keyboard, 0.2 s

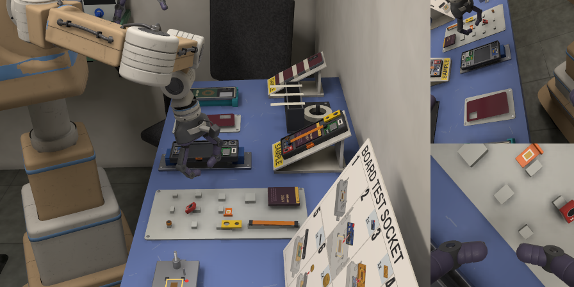R -70 740 1115, 18 98 -4, -72 10 -69, 25, tips 0 -21 130, 0 20 130. L -236 499 1536, 17 67 -73, -93 35 11, 126, tips 0 75 146, 0 -74 147. Base. Camera 800, -3 51 86, 100 6 0

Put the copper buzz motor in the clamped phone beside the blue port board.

R> a28 f5 s43 i2 e17 j1
